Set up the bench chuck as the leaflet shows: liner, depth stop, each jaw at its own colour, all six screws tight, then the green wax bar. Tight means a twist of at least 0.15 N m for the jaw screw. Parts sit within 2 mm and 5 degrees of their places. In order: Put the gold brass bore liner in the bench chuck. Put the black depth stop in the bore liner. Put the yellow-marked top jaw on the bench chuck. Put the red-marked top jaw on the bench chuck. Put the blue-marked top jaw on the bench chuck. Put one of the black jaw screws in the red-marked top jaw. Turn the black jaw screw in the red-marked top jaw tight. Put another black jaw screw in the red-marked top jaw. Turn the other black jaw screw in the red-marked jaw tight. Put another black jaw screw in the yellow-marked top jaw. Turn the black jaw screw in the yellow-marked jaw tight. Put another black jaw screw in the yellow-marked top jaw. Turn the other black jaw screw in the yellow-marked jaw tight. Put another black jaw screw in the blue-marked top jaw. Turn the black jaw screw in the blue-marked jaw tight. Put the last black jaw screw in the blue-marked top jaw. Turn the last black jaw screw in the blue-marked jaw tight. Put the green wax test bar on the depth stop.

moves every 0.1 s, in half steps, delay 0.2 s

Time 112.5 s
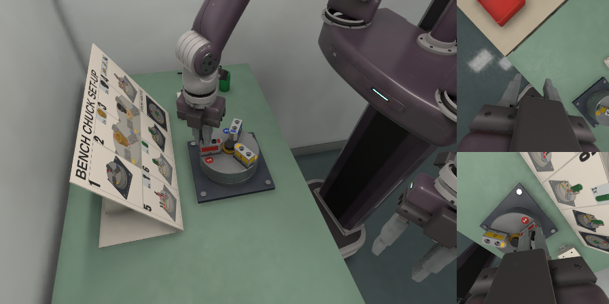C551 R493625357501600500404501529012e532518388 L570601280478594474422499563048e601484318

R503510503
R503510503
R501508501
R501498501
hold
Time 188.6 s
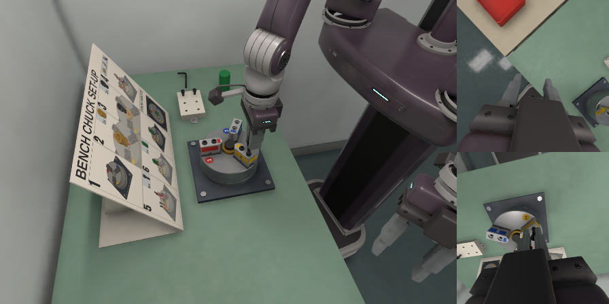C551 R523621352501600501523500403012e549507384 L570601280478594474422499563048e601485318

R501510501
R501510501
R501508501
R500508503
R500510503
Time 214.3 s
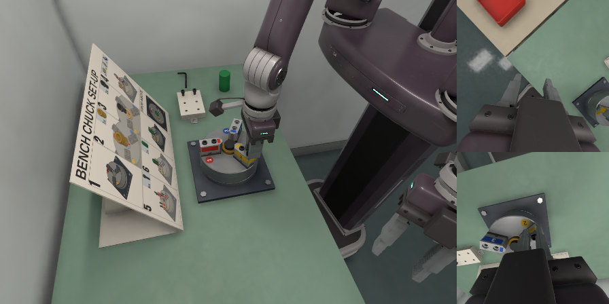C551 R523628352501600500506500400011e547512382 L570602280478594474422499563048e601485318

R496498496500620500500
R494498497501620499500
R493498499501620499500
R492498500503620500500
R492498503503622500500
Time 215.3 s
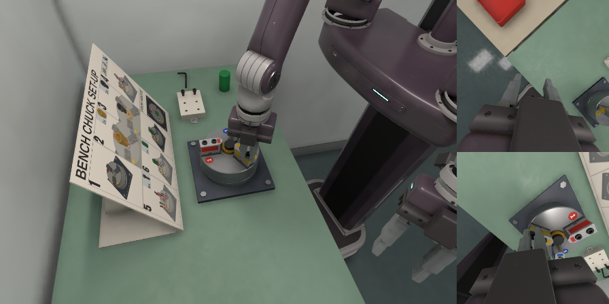C551 R520628349502600500404502529010e545513381 L570601280478594474422499563048e601484319

hold
R503498503500466500514
R506496503500428500505
R509496506500402500500
R510496504499388501500
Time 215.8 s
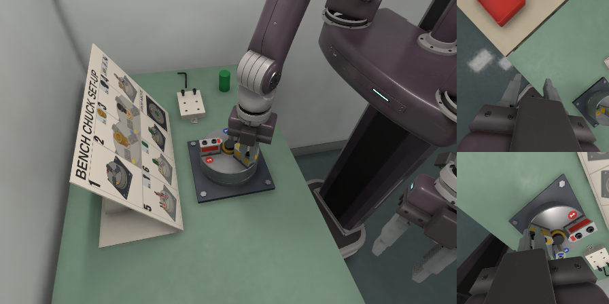C551 R521628349502600500401502514024e546513381 L570601280478594474422499563048e601484319

R510498504499380501500
R510498507499378501500
R507500510499378501500
R504500510499378501500
R503498511499380501500
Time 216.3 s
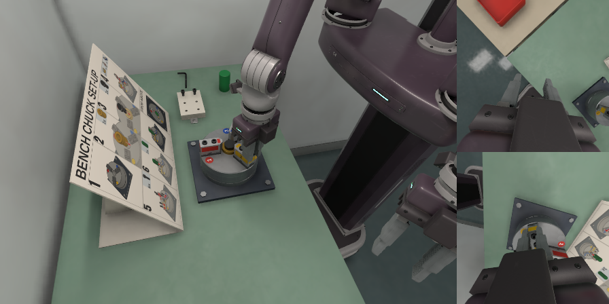C551 R523628350501600500439501420015e547512381 L570602280478594474422499563048e601485318

R502498513500388500500
R500500508500430500500
R501500504
hold
R501498501500500500500
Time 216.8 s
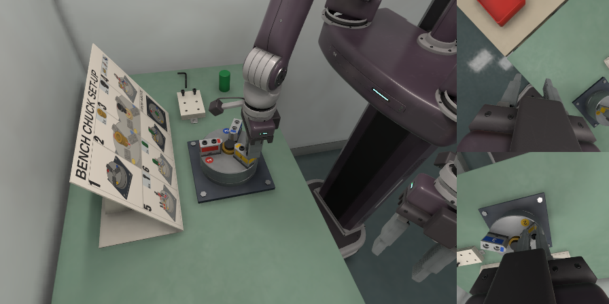C551 R523628352501600501523500403015e547512382 L570601280478594474422499563048e601485318

hold
R500498503500506500484
R501498501500534500500
R503500500500566500500
R500500497500594500500
R499500496501612499500
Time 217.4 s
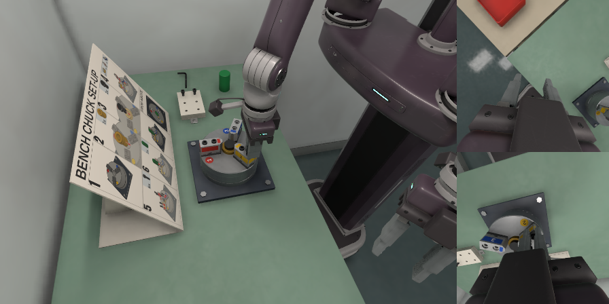C551 R523628352501600501506500400010e547512382 L570602280478594474422499563048e601484319

R497500497501620499500
R494498497500622500500
R493500499500620500500
R493500499501614499500
R503498503500486500500
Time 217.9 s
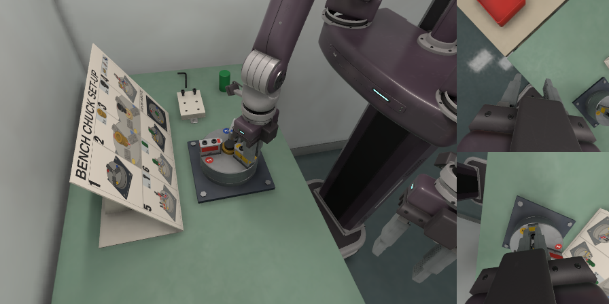C551 R522628350501600500423501436010e546513381 L570602280478594474422499563048e601484319

R506498503499438501500
hold
hold
hold
R504498504500472500514
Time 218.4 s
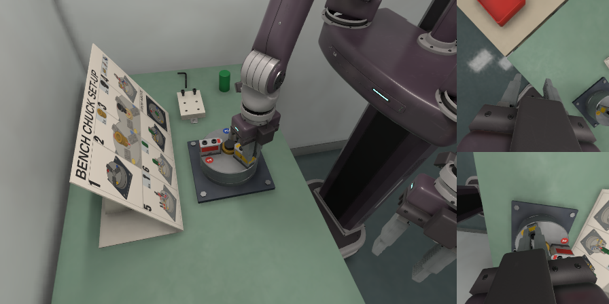C551 R522628350501600500415501448011e546513381 L570602280478594474422499563048e601485318

R506496506500444500504
R506496506499432499500
R503498506497432500500
R503500506499432501500
R504500507499438501500
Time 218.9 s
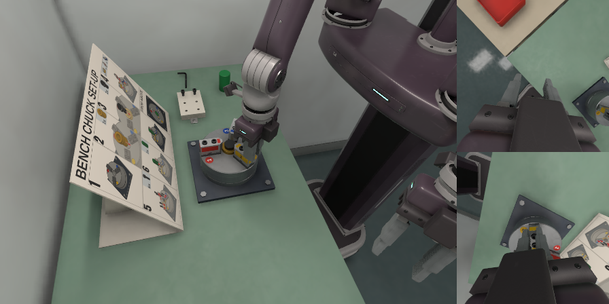C551 R523628350502600500447501415015e547512381 L570601280478594474422499563048e601485318

R503500506500460500500
hold
hold
hold
R501498501500522500485
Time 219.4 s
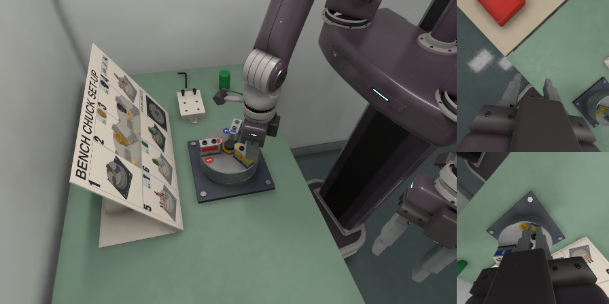C551 R523628351502600500475501403015e547512381 L570601280478594474422499563048e601485318

R500498500500542500500
R499498499500550500500
R499500501500550500500
R499500501500550500500
R499498501500550500500
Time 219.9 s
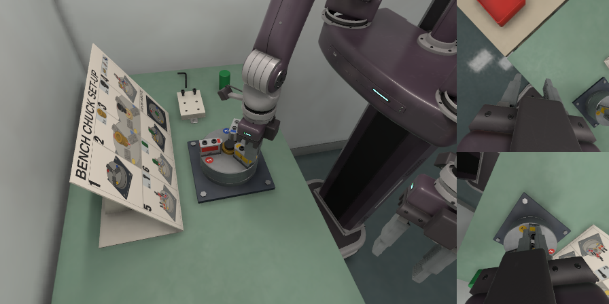C551 R523628350501600500444501417012e547513381 L570601280478594474422499563048e601484319

R499498501500550500500
R500498500500550500500
R500498500501550499500
R499498501501548499500
R503498503499490501500
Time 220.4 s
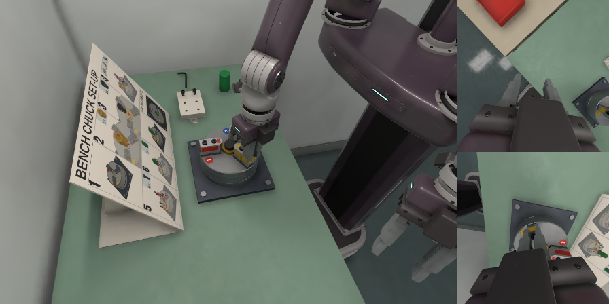C551 R522628350501600500413501450011e546513381 L570601280478594474422499563048e601484319

R503498503499470501500
hold
hold
hold
R500498503500516500500
R499498501501532499500
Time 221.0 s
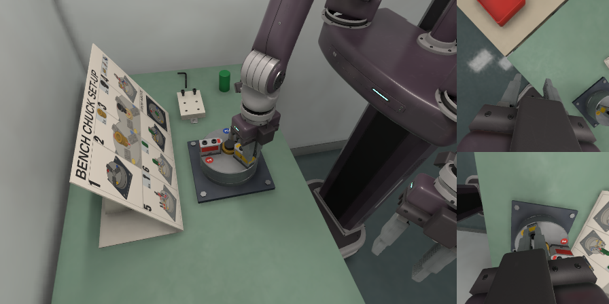C551 R522628350501600500416501447010e546513381 L570601280478594474422499563048e601485318

R499498501501538499500
R499498501500536500500
R500498503499522501500
R501498501500508500500
hold
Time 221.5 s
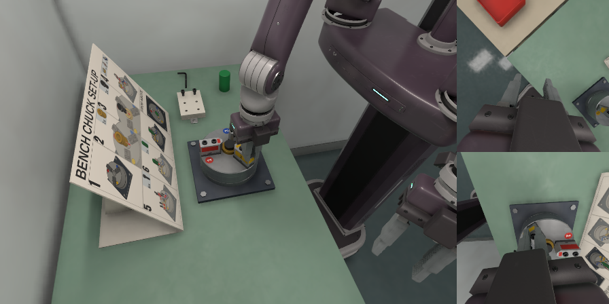C551 R522628350501600500404502471011e546513381 L570601280478594474422499563048e601485318

hold
R501498501499500501515
R501498501499500501512
hold
hold
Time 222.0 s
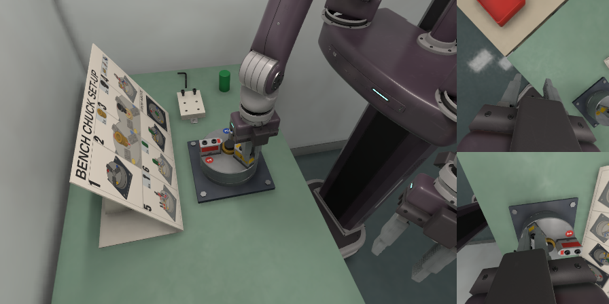C551 R522628349501600500404501472027e546513381 L570601280478594474422499563048e601485318

R500496503
R501484504
R500470506
R493452518
R485440535
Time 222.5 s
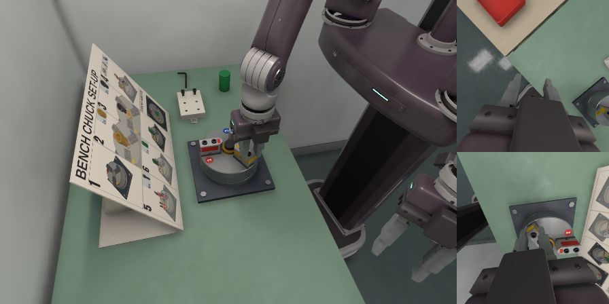C551 R522626350501600500404501472023e547512381 L570602280478594474422499563048e601485318

R472456565501504499500
R460478589501510499500
R454502601500512500500
R454520601500512500500
R454528601501512501500
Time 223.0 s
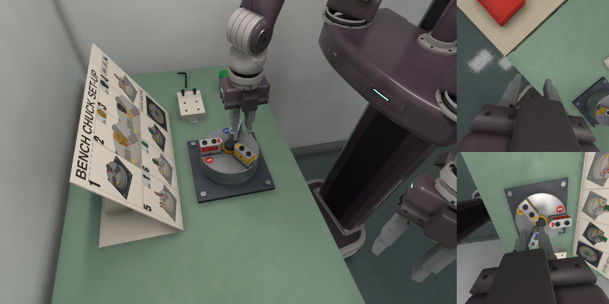C551 R515616364501600500403501476023e545503391 L570602280478594474422499563048e601485318

R456532602503510500500
R456532602501510501500
R456532599501510501500
R456534602501508501500
R454534601501508501500
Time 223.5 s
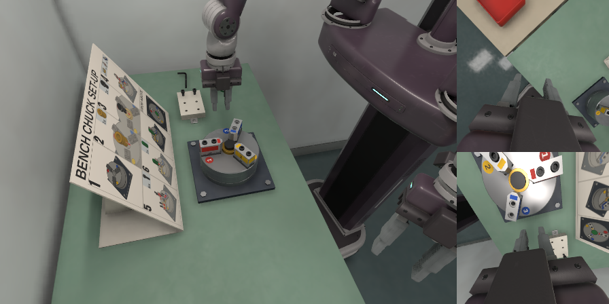C551 R501625393502600499401502486023e532507407 L570601280478594474422499563048e601484318

R454534601501510501500
R454534601501512501500
R456534599501512501500
R457534598503512503500
R461534588503510503500
